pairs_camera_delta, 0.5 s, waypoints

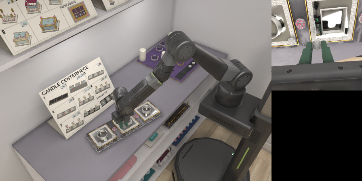R -66 191 1313, 1 73 69, 80 -41 43, 20. Base. Camera 1107, -1 -73 -68

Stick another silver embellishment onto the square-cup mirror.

position x=-1 y=+2 z=+0 rotation rx=-0.2 ry=-0.2 rz=+0.1 grip=-10 | base forward=+0 left=+0 turn_left=+0.0
